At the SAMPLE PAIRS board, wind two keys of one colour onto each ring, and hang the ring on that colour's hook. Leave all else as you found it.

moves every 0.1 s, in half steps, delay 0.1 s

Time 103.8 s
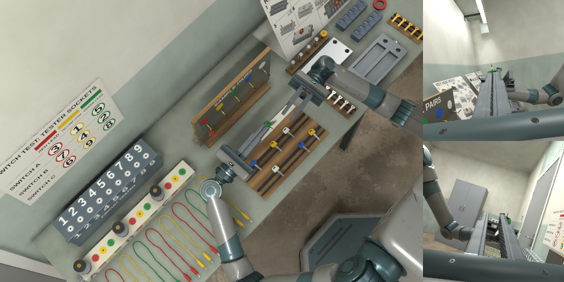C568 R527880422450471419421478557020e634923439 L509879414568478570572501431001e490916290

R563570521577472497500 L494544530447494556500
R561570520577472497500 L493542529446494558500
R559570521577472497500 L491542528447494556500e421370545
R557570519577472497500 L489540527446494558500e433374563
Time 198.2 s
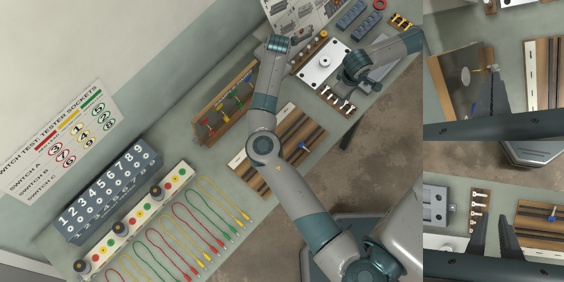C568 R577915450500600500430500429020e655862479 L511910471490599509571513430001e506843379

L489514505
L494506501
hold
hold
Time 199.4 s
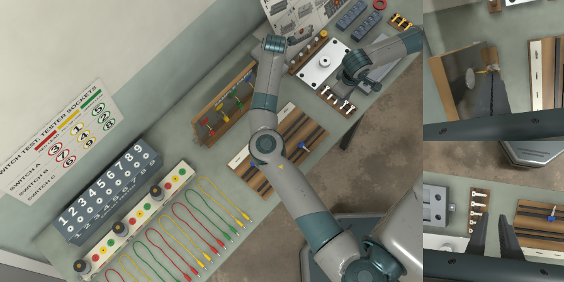C568 R577915449500600500430500429020e655862479 L509912473490599510571514430001e508845381

hold
L499498497500500500515
hold
hold
hold
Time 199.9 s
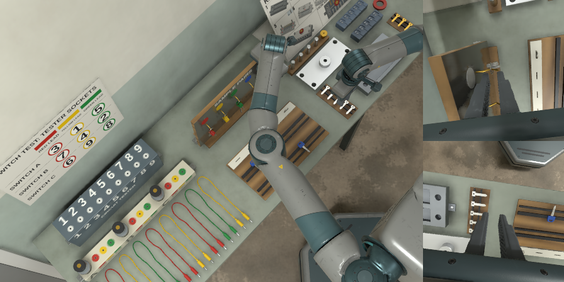C568 R577915449500600500430500429020e655862479 L509912473490599509571514430016e508845381

hold
hold
L500492490
L497484483
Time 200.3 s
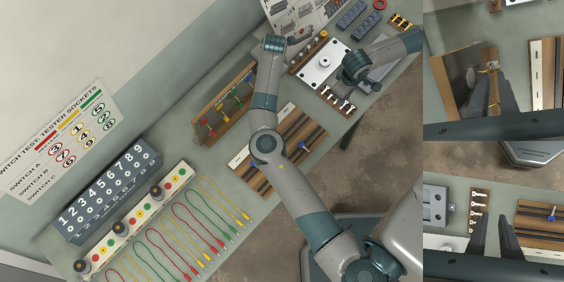C568 R577915449500600500430500429020e655862479 L509912473490599509571514430016e508845381

L497476472
L508472460
L530480445
L554498431498500496500
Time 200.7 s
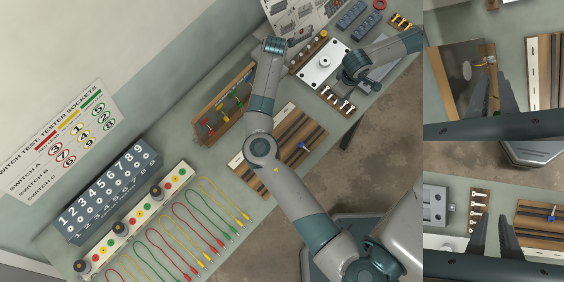C568 R577915449500600500430500429020e655862479 L509909469490599510571514431016e504844378

L572532426495500494500
L579572433491500492500e487552484
L573600446488500489500e504564493
L561612457487500487500e514570500
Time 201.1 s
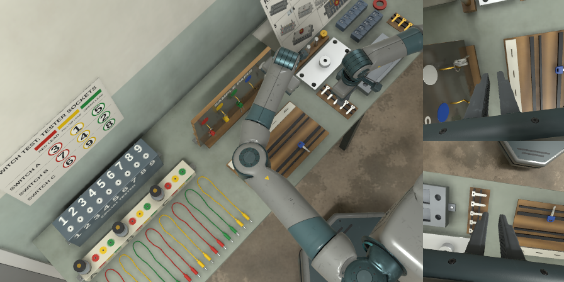C568 R577915449500600500430500429020e655862479 L520915458492599507571511430016e497848372

L544598467489500488500
L526578476491500489500
L513550485
R501498496
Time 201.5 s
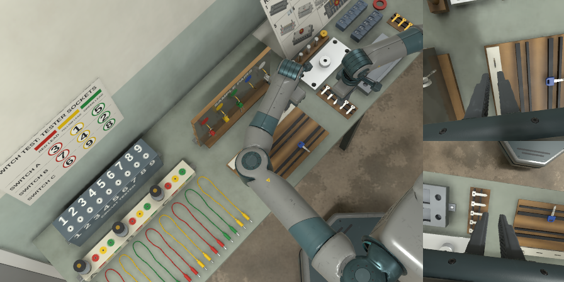C568 R577915449500600500430500429020e655862479 L527932453499600501571501430016e499859372

L502508494
hold
hold
hold
L499512497
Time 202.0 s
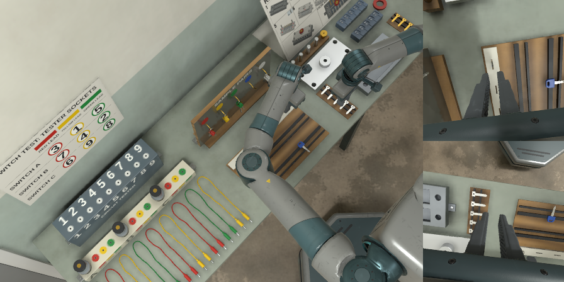C568 R577915449500600500430500429020e655862479 L527933452500600500571500430016e499860372

L501528496
L501546496
L501552496
L501546498500500500500
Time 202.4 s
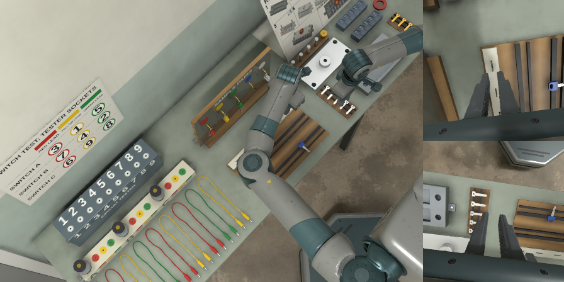C568 R577915449500600500430500429020e655862479 L527938452500600500571500430016e499863371

L501536498
L501520498
hold
hold
